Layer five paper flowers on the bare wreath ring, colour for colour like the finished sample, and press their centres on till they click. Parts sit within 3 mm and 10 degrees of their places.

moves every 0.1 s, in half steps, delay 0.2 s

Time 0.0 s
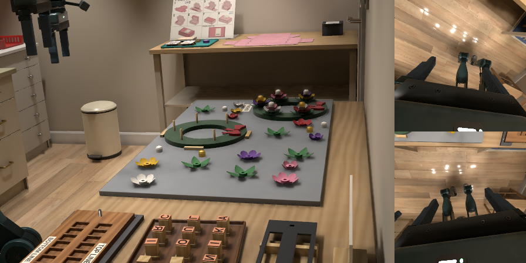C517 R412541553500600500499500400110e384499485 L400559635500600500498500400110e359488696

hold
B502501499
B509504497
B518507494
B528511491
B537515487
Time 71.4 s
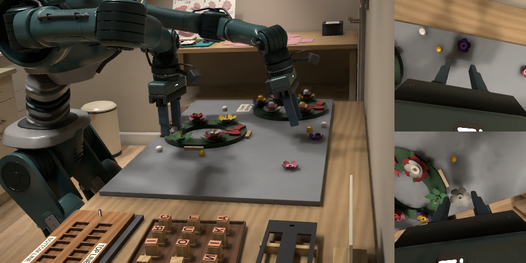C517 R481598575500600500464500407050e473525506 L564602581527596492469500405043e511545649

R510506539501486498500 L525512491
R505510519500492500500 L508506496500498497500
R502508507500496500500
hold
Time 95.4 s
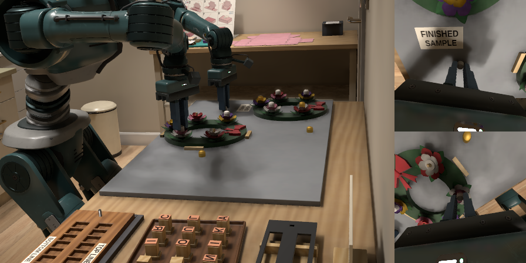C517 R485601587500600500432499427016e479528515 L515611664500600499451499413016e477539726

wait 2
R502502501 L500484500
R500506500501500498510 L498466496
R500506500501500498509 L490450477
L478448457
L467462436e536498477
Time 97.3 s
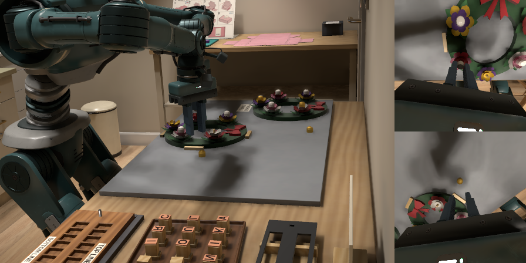C517 R497600563500600500418500443025e466527498 L494599624500600499451499413016e501546700

hold
R500500500500500500500
hold
hold
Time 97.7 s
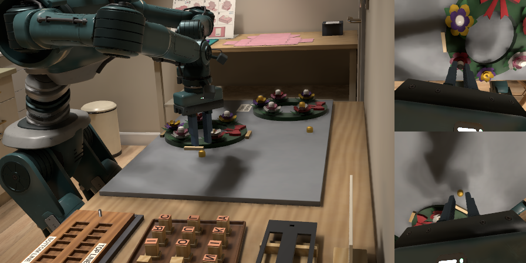C517 R498604561500600500415500447025e466528497 L494599624499600499451499413016e501546700

hold
L500502500
L499504502
L499510502
L499514502
L500512500
hold
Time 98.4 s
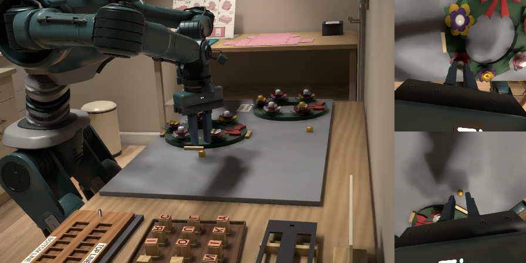C517 R498604561500600500415500447025e466528497 L494601625499600499451499413016e501547700

hold
hold
hold
R502518501 L500502500
R500532503 L500506500
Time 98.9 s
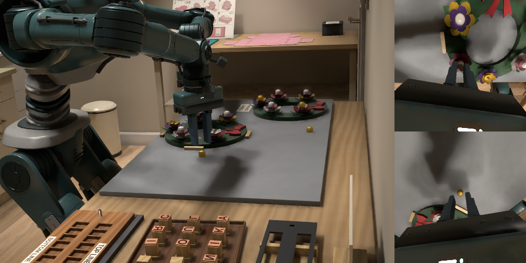C517 R498604561500600500415500447025e466528497 L494602625499600499451499413016e501547700

R499534502 L500512500
R500526500 L500516500
R500516500 L500518500
R500508500501500498475 L500518500
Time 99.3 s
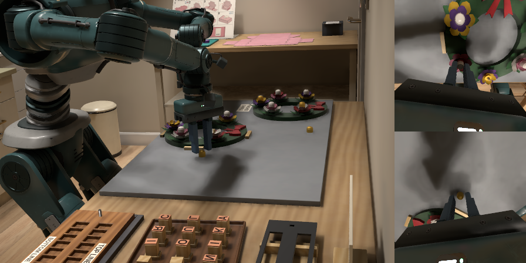C517 R498610561500600500415500447025e467531498 L494602624500600499451499413016e501548700

L500510500
L500502500
R503500500 L500498500
L500492500
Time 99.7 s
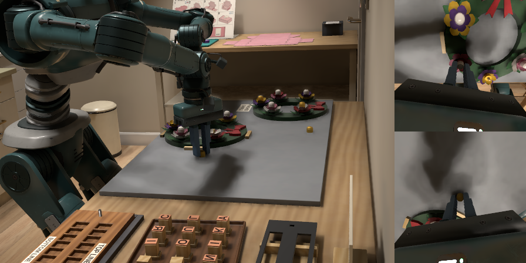C517 R498611561501600500415501447016e467532498 L494602624500600499451499413016e501548700

hold
hold
hold
hold
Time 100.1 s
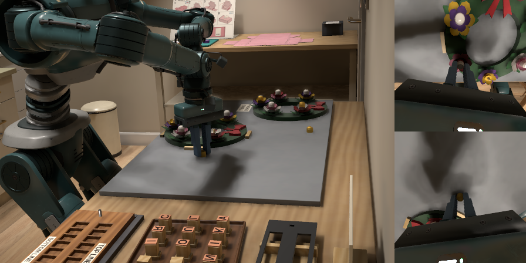C517 R498611561501600500415501447016e467532498 L494601625499600499451499413016e501547700

hold
L500502500
L500506500500500500510
L500506500500500500509
hold
L500500500
hold
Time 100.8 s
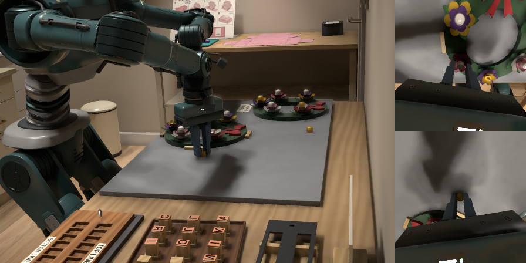C517 R498611561501600500415501447016e467532498 L494602625499600499451499413025e501548700

hold
L500498500
L503490500500498500500
L508480496
L523476490500496497500
L541480484498494496500
L567488476498492496500
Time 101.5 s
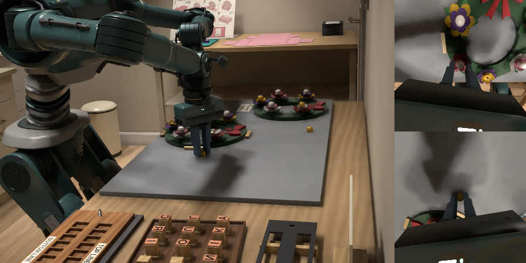C517 R498611561501600500415501447016e467532498 L495600624500600499452499412025e502546699

R500496500 L586494468498492496500
R500484500 L594498464498492496500
R500468503 L596500466498492496500
R506450518 L596500466499492494500
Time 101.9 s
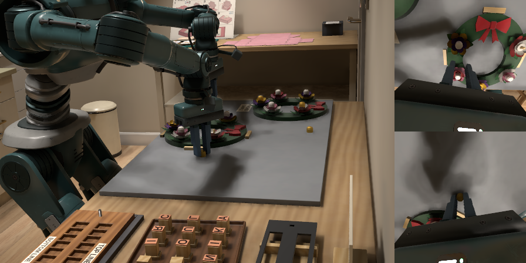C517 R498610561501600500415501447016e467532498 L507597619502600498456499410025e504545695

R514444537499500502500 L596500466499492494500
R524454560 L597500464498492496500
R529470576 L597500464498492496500
R529486573 L597500464498492493500
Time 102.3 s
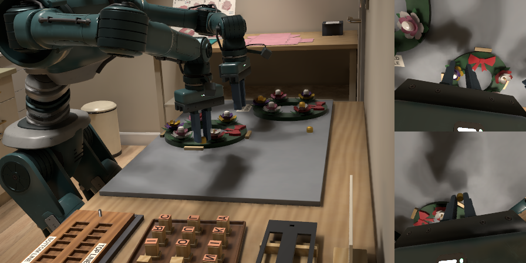C517 R500600566500600500415500447016e471527503 L530597611506600498462500407025e509544684

R524498560 L596500466498492493500
R515506540 L596500466499492494500
R507508521 L597502464499494494500
L594510464499494494500
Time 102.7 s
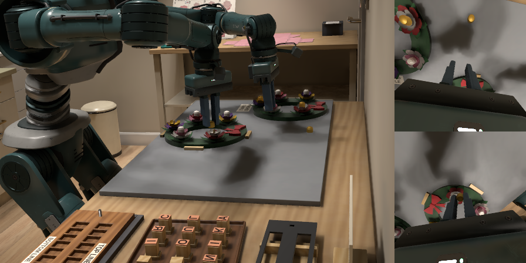C517 R506598580500600499415500447016e478527514 L550597603509600497468500405025e512543670

L587520467497492495500
L561532477497492495500
L531536489499492494500
R500500500 L511526496
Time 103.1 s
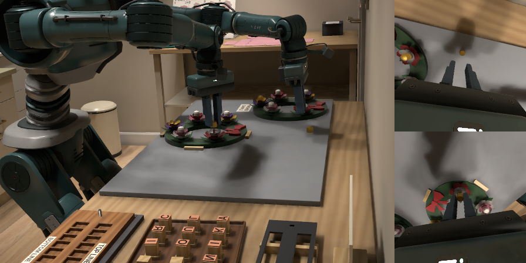C517 R506599581500600500415500447016e478528515 L569600596512599496473499404025e512542653

L504510498
hold
L500500500498500499500
hold
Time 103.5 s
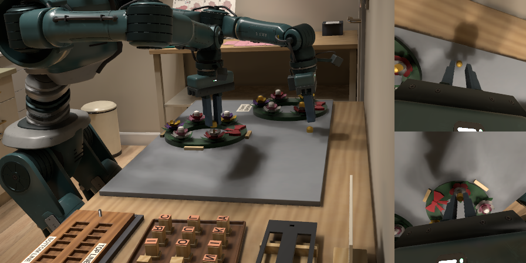C517 R506599581500600500415500447016e478528515 L571604595514599497475500403025e512543651

hold
R500502500
R500506500
R500512500
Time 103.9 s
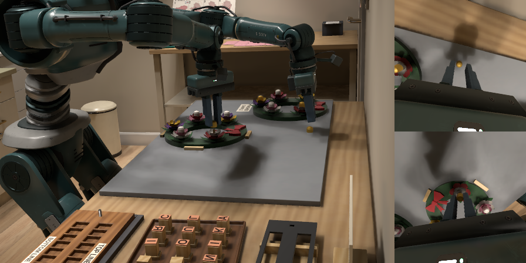C517 R506599581500600500415500447016e478528515 L571604595514599496475499403025e512543652

R500514500
R500510500
hold
hold
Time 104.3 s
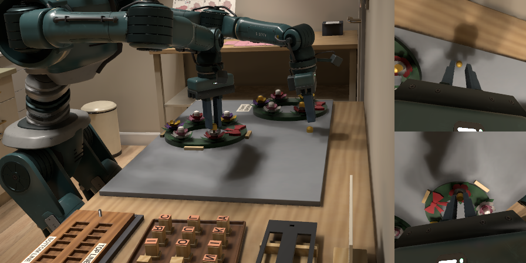C517 R506601581500600500415500447016e478529515 L571604595514599496475499403025e512543652

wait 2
R500504500 L500516500
R500506500 L500532503
R502512501e502500504 L499536502
R500516503 L500526500
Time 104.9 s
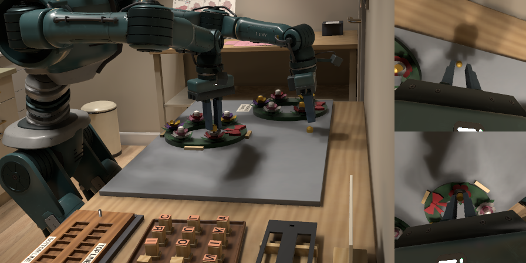C517 R506602581500600500415500447016e478529515 L571606595514599496475499403025e511545651

R499514502 L500514500
L502508501500500500475
R499506502502500501500
R499498502
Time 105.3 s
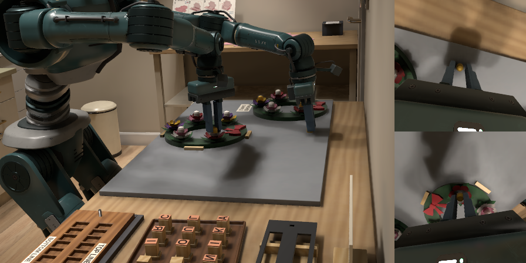C517 R506603581501600499415500447016e479529515 L571610596514599496475499403025e511547651

R499492502
R500488500
L500500500
hold
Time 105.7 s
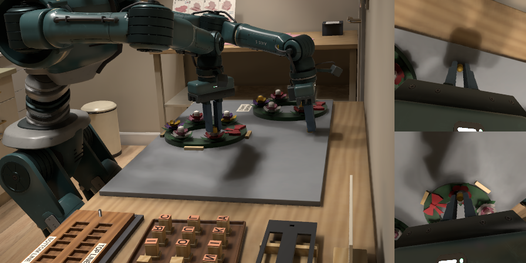C517 R506602581500600500415500447016e478528515 L571611596514599496475499403016e511547651

hold
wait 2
R500504500
R500508500500500500510
R499508502500500500508
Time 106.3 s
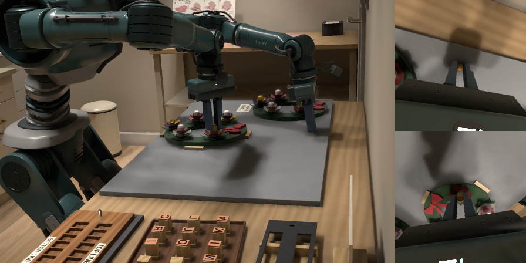C517 R506601581500600500415500447016e478528515 L571611596514599496475499403016e511547651

hold
R500500500
L500496500
L498482499
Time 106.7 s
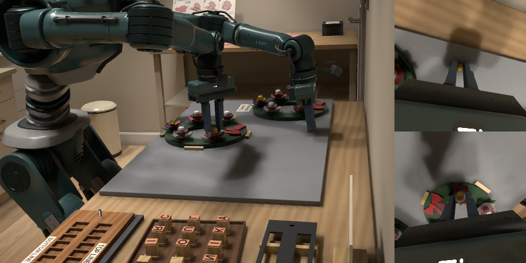C517 R506602582500600500415500447024e479529515 L571611596514599496475499403016e511547651

L494464501
R498490496 L475452503
R496480492 L450448509
R491470483 L422462512
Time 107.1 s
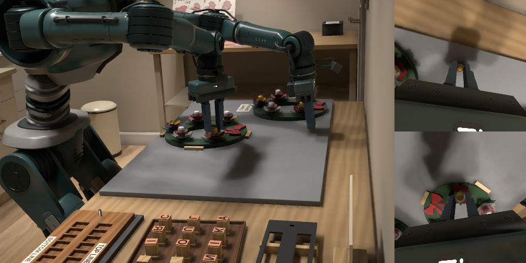C517 R506602581500600500415500447024e479529515 L571607595514599496475499403016e512545652

R485462470500500500540 L405482514
R477450452500500500540 L395494514
R471442437500500500540 L393498513
R469438430500500500540 L392498515
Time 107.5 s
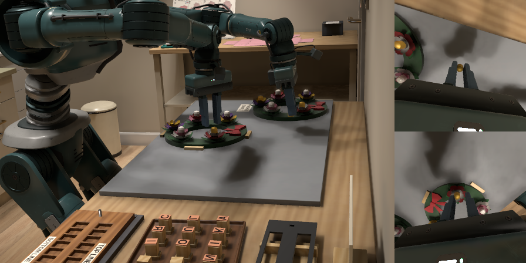C517 R504597578500600500415500447024e476526511 L556599598515599496475499403016e512543666

R467436429500500500540 L392498515
R467438429499500502540 L394498516
R467442431499500502540e438470446 L395498514
R475460445499500502540e450478461 L395500514
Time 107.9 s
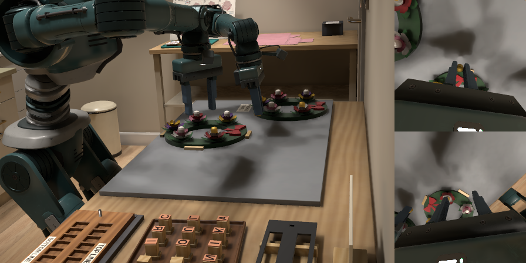C517 R497582562501600500415501447064e462518494 L531598601514599495475499403016e510545679

R482478461499500502532 L393500513
R492494478 L395498514
L395498514
R500500500 L395498514
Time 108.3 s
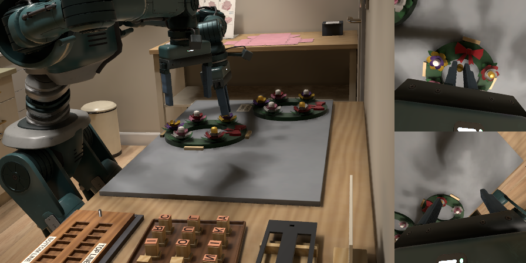C517 R492575552500600500415500447100e454515488 L509598605514599496475499403016e509546682

L398498514
L412500512
L430504509
L455508505
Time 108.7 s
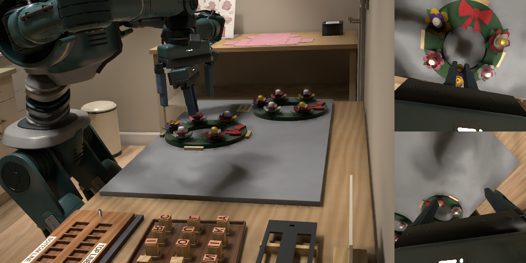C517 R492575552500600500415500447109e454515488 L488597608513599496475499403016e509549679

L478510503
hold
hold
L500500500
